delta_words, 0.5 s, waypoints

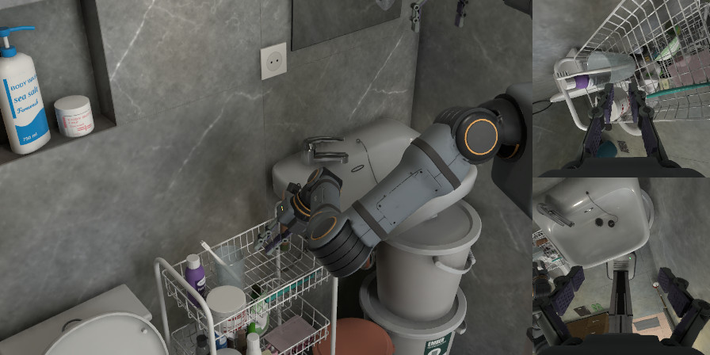R 414 558 1577, 0 100 0, 97 0 23, 106. L -31 975 1247, -61 79 7, 78 60 17, 23. Camera 1874, -2 53 85, 100 3 0

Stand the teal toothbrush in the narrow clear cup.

R right 0 L right 46 down 13 away 2 tipnear 26 cw 33 tipright 21
